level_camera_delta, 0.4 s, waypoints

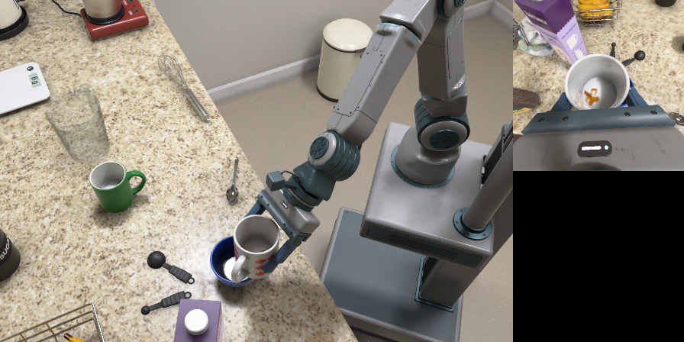R 0 788 429, -60 69 -41, -55 3 84, 82. Camera 921, 0 79 61, 100 0 0

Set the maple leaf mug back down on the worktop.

R598522461503469501490
